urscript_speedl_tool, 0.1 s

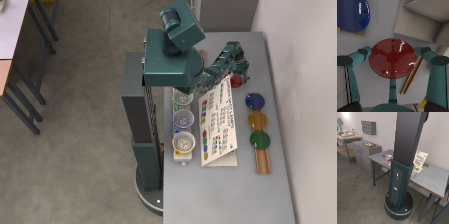R 336 1619 1077, -15 98 -8, -95 -12 28, 107, tips 0 -62 152, 53 30 152, -53 31 152. Base. Camera 1741, -2 88 47, 100 3 0

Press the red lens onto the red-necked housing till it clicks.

speedl(in_tool([-0.092, 0.253, -0.026, 0.11, -0.05, -0.91]), a=5)
rq_move(97)
set_thumb([0.000, 0.000, 0.000])
set_index([0.000, 0.000, 0.000])
set_middle([0.000, 0.000, 0.000])
set_base([0.000, 0.000, 0.00])
